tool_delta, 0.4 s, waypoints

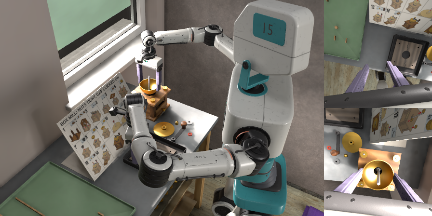R -60 1056 1417, 0 100 0, -83 0 55, 97. L -91 1017 919, 0 100 0, 19 0 98, 61. Base. Camera 1215, 0 65 76, 100 0 0

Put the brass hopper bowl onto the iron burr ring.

R500500500500500500519 L500500500 B500500500
